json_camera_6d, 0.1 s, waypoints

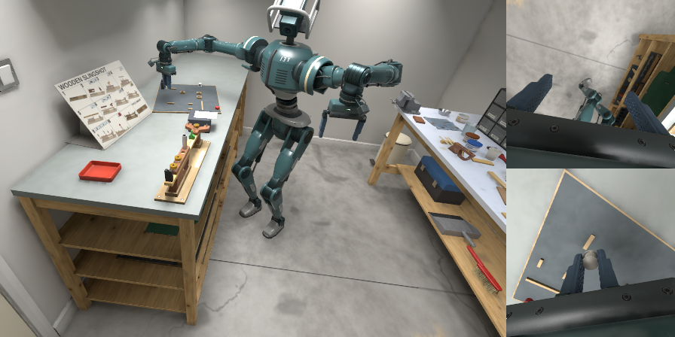R -494 -476 1545, -11 81 58, -82 -40 41, 20. L 297 -116 936, -9 80 59, -100 -9 -3, 110. Base. Camera 690, 10 -81 -58
{"right": {"position": [-0.494, -0.476, 1.545], "rotation": [-0.563, 0.426, -0.708, -0.819, -0.402, 0.409], "gripper": 0.020}, "left": {"position": [0.297, -0.116, 0.936], "rotation": [-0.026, 0.587, -0.809, -0.995, -0.092, -0.035], "gripper": 0.110}, "base": [0.000, 0.000, 0.000]}

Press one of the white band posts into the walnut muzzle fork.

{"right": {"position": [-0.459, -0.438, 1.487], "rotation": [-0.566, 0.423, -0.708, -0.817, -0.403, 0.413], "gripper": 0.010}, "left": {"position": [0.297, -0.116, 0.936], "rotation": [-0.041, 0.587, -0.808, -0.994, -0.104, -0.025], "gripper": 0.110}, "base": [0.000, -0.001, 0.000]}
